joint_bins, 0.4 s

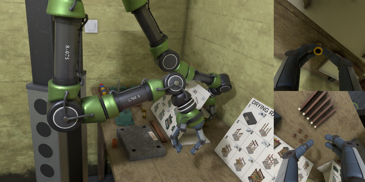R joints -33 -12 119 -24 -75 -143, 402 -68 193, 0 0 -100, -100 9 0, 29, tips 0 -24 146, 12 23 146, -12 22 146. L joints 30 25 49 -34 -96 -57, 463 511 48, 0 0 -100, -87 50 0, 14, tips 0 15 145, 12 -18 146, -12 -15 146. Torso joints 785. Base. Camera 429 -883 700, -23 90 -36, 96 27 5

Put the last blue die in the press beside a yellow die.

128 128 128 128 128 128 60 128 128 128 128 128 128 128 128 128 141 115 199 122 107 108 0 128 126 127 128 130 127 128 129 127 128 128 128 128
